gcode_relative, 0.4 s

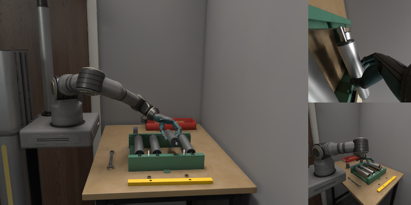R 513 -86 97, 19 -61 -77, 98 4 20, 31, tips 13 17 105, 20 60 105, 5 61 105. Base. Camera 343 -1092 465, 9 97 -21, 100 -9 1

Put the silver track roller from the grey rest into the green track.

G91 G1 X2.1 Y3.0 Z-13.3 A0.0 B0.0 C-0.5 S16.3
